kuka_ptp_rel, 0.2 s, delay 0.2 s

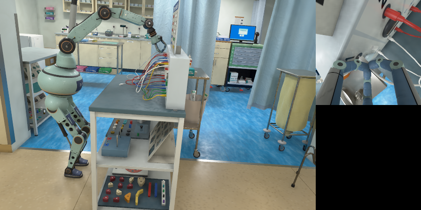R joints -15 34 64 -12 43 -161, 707 155 1101, 53 2 -85, -85 -2 -53, 2, tips 0 -7 130, 9 3 134, -10 3 133. Torso joints 274. Base. Camera 667 -1878 1336, 2 94 -33, 100 1 7

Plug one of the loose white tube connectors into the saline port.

PTP_REL {A1 -0.25, A2 -0.81, A3 3.38, A4 -4.82, A5 -5.88, A6 4.69}
GRIP(0.0)
